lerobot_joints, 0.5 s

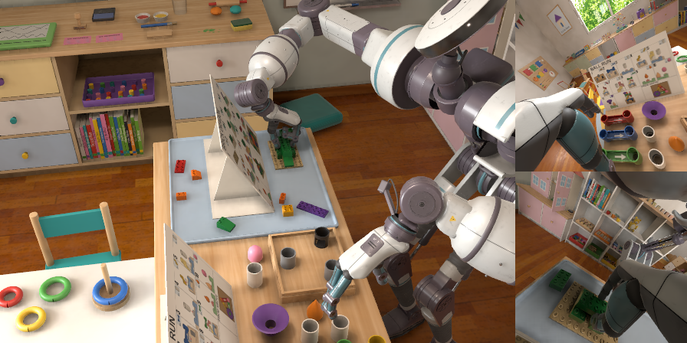R joints -36 82 53 127 -72 101 54, 330 -467 59, 0 1 -100, -92 39 0, 17, tips 23 32 153, 25 82 155, 9 55 79. L joints 106 70 -59 126 65 -84 53, 661 299 273, 0 0 -100, -100 0 0, 119, tips 22 14 152, 30 -130 154, 6 -130 154. Torso joints 364. Camera 1243 889 1255, -40 -67 -63, -85 52 -2
{"right_j1.pos": -36.5, "right_j2.pos": 82.0, "right_j3.pos": 52.7, "right_j4.pos": 127.2, "right_j5.pos": -72.1, "right_j6.pos": 100.8, "right_j7.pos": 54.2, "right_grip.pos": 14, "right_thumb_x.pos": 22.8, "right_thumb_y.pos": 31.7, "right_thumb_z.pos": 153.2, "right_index_x.pos": 24.9, "right_index_y.pos": 82.3, "right_index_z.pos": 154.8, "right_middle_x.pos": 9.0, "right_middle_y.pos": 55.4, "right_middle_z.pos": 78.9, "left_j1.pos": 105.6, "left_j2.pos": 69.8, "left_j3.pos": -58.7, "left_j4.pos": 126.4, "left_j5.pos": 64.8, "left_j6.pos": -83.7, "left_j7.pos": 52.9, "left_grip.pos": 100, "left_thumb_x.pos": 21.5, "left_thumb_y.pos": 13.5, "left_thumb_z.pos": 151.9, "left_index_x.pos": 29.9, "left_index_y.pos": -129.7, "left_index_z.pos": 153.6, "left_middle_x.pos": 5.8, "left_middle_y.pos": -130.2, "left_middle_z.pos": 154.5, "t1.pos": 364.4}

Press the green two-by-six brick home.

{"right_j1.pos": -34.6, "right_j2.pos": 80.9, "right_j3.pos": 54.6, "right_j4.pos": 128.1, "right_j5.pos": -70.2, "right_j6.pos": 104.1, "right_j7.pos": 55.5, "right_grip.pos": 19, "right_thumb_x.pos": 22.2, "right_thumb_y.pos": 27.4, "right_thumb_z.pos": 153.2, "right_index_x.pos": 22.6, "right_index_y.pos": 87.7, "right_index_z.pos": 154.7, "right_middle_x.pos": 8.0, "right_middle_y.pos": 54.3, "right_middle_z.pos": 91.3, "left_j1.pos": 105.6, "left_j2.pos": 69.8, "left_j3.pos": -58.8, "left_j4.pos": 126.4, "left_j5.pos": 64.8, "left_j6.pos": -83.7, "left_j7.pos": 52.9, "left_grip.pos": 100, "left_thumb_x.pos": 21.5, "left_thumb_y.pos": 13.5, "left_thumb_z.pos": 151.9, "left_index_x.pos": 29.9, "left_index_y.pos": -129.7, "left_index_z.pos": 153.6, "left_middle_x.pos": 5.8, "left_middle_y.pos": -130.2, "left_middle_z.pos": 154.5, "t1.pos": 364.6}
